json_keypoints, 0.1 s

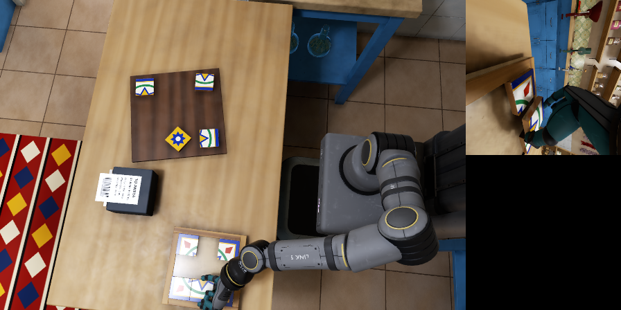R 473 376 48, 69 -1 -72, 1 100 -1, 34, tips 13 7 104, 13 70 105, 5 38 52. Base. Camera 395 270 1032, 4 -26 -97, -99 -11 -1
{"arm": {"points": [389.4, 377.6, 134.4, 472.3, 349.0, 48.3, 473.1, 402.9, 48.0], "thumb": [12.9, 7.4, 104.4], "index": [12.9, 70.0, 105.3], "middle": [5.3, 37.8, 52.4]}, "base": [0.0, 0.0, 0.000]}

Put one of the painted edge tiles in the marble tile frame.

{"arm": {"points": [389.2, 377.5, 132.9, 472.2, 356.5, 46.6, 472.8, 395.4, 46.5], "thumb": [13.5, 18.2, 103.6], "index": [13.6, 59.0, 104.4], "middle": [5.3, 37.9, 52.3]}, "base": [0.1, 0.1, 0.000]}
